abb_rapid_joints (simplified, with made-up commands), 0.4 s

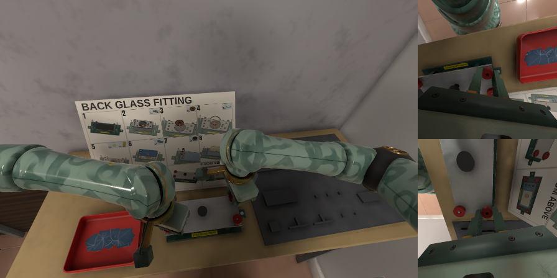R joints 62 32 -75 123 106 -126 -154, 354 -102 68, -1 0 -100, 98 22 -1, 23. L joints 82 27 -101 131 101 -104 114, 294 75 69, -1 0 -100, 40 91 0, 22. Torso joints 315. Base. Head -7 49. Camera 152 -9 548, 66 -8 -75, -12 -99 0
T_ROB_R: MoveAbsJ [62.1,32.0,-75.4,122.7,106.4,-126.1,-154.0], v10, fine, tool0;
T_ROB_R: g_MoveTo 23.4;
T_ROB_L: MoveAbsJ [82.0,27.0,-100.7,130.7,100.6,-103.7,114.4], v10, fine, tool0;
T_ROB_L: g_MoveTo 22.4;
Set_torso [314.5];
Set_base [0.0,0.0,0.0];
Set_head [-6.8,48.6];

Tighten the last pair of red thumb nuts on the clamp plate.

T_ROB_R: MoveAbsJ [66.1,32.8,-80.0,122.5,104.9,-120.2,-103.5], v50, fine, tool0;
T_ROB_R: g_MoveTo 0.4;
T_ROB_L: MoveAbsJ [78.5,27.3,-97.5,130.4,101.4,-107.9,62.4], v40, fine, tool0;
T_ROB_L: g_MoveTo 0.0;
Set_base [0.1,0.0,0.0];
